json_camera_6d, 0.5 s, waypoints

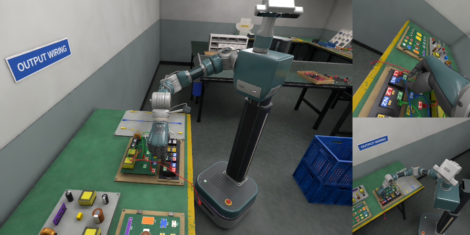R -45 156 741, 7 88 47, -14 47 -87, 0, tips 15 36 124, 16 59 126, 7 43 74, -10 40 66, -22 39 59. Base. Camera 1425, 5 -84 -54
{"arm": {"position": [-0.045, 0.156, 0.741], "rotation": [0.987, 0.009, -0.159, -0.144, 0.475, -0.868], "gripper": 0.000, "thumb": [0.015, 0.036, 0.124], "index": [0.016, 0.059, 0.126], "middle": [0.007, 0.043, 0.074], "ring": [-0.010, 0.040, 0.066], "little": [-0.022, 0.039, 0.059]}, "base": [0.000, 0.000, 0.000]}

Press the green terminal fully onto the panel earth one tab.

{"arm": {"position": [-0.046, 0.163, 0.745], "rotation": [0.987, 0.008, -0.159, -0.143, 0.475, -0.868], "gripper": 0.001, "thumb": [0.014, 0.035, 0.125], "index": [0.015, 0.059, 0.126], "middle": [0.007, 0.043, 0.074], "ring": [-0.010, 0.041, 0.066], "little": [-0.021, 0.039, 0.059]}, "base": [0.000, 0.000, 0.000]}
